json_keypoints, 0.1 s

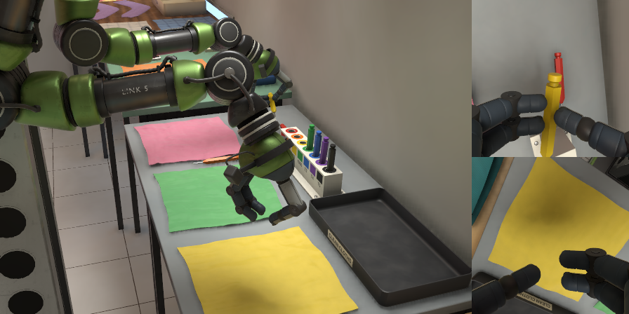R 293 -308 147, 1 0 -100, -59 81 0, 17, tips 0 -18 129, 12 17 131, -12 17 131. L 514 283 103, 30 9 -95, 93 -25 27, 7, tips 0 12 129, 12 -12 130, -12 -12 130. Base. Camera 48 -990 634, 25 85 -46, 96 -28 0
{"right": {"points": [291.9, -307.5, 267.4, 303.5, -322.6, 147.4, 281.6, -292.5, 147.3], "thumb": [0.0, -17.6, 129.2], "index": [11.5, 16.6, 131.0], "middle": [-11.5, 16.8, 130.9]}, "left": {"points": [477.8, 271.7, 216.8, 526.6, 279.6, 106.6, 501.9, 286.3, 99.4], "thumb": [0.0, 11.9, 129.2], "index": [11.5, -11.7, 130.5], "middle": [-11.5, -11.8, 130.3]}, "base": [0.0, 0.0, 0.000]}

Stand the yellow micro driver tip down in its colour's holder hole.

{"right": {"points": [292.0, -307.4, 267.4, 303.6, -322.6, 147.4, 281.6, -292.4, 147.3], "thumb": [0.0, -17.7, 129.1], "index": [11.5, 16.7, 131.0], "middle": [-11.5, 16.9, 130.8]}, "left": {"points": [470.3, 255.3, 238.1, 523.6, 265.6, 130.6, 506.6, 274.3, 124.8], "thumb": [0.0, 7.5, 127.2], "index": [11.5, -7.7, 128.3], "middle": [-11.5, -7.7, 128.2]}, "base": [0.0, 0.1, 0.000]}
